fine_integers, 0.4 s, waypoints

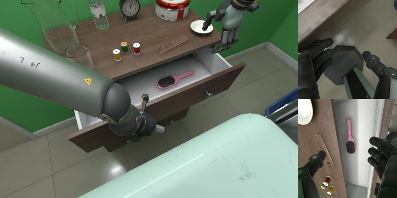R 461 -467 1053, 28 -1 -96, -96 0 -28, 85, tips 0 -53 145, 23 51 146, 0 50 147, -23 51 146. L 310 -132 869, 15 -36 -92, -69 -70 17, 59, tips 0 40 145, 23 -36 147, 0 -37 147, -23 -37 147. Camera 114 -32 1412, 48 -23 -84, -44 -90 0
46108,-46698,105291,-20652,20754,-3021,8544,0,-5279,14517,2303,5067,14641,0,5036,14694,-2303,5056,14643,31002,-13199,86905,26290,-10326,3942,5941,0,3976,14473,2303,-3553,14678,0,-3735,14669,-2303,-3735,14669

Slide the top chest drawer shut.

46117,-46704,105291,-20603,20911,-3009,8575,0,-5231,14521,2303,5105,14638,0,5030,14620,-2303,5094,14641,37718,-13128,84905,25764,-13021,6812,6031,0,3936,14470,2303,-4166,14664,0,-3811,14685,-2303,-3811,14685
